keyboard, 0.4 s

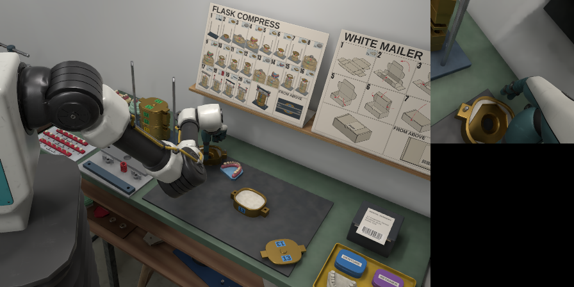R 20 882 1169, 0 100 0, 17 0 99, 95, tips 15 -8 124, 24 102 126, 6 102 126, -10 40 66, -22 39 59. Base. Camera 934, 3 59 80, 100 -5 0

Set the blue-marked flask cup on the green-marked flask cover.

> f13 x9 thumb 0 5 0 index 0 -5 0 middle 0 -4 0
